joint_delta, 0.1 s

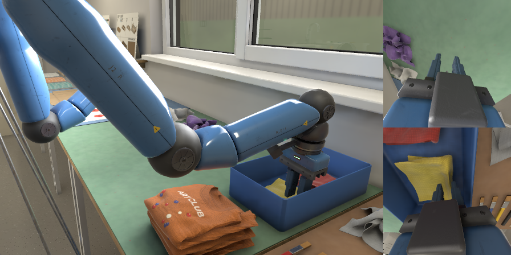R joints 10 28 77 6 -106 -8, 595 -282 826, 0 10 -100, 0 -100 -10, 22. L joints 14 1 124 5 -107 -102, 464 297 876, 31 0 -95, -95 0 -31, 31. Torso joints 638. Base. Camera 41 -688 1209, 51 80 -32, 84 -54 0

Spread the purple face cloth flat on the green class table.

R497494525497494502500 B500500500
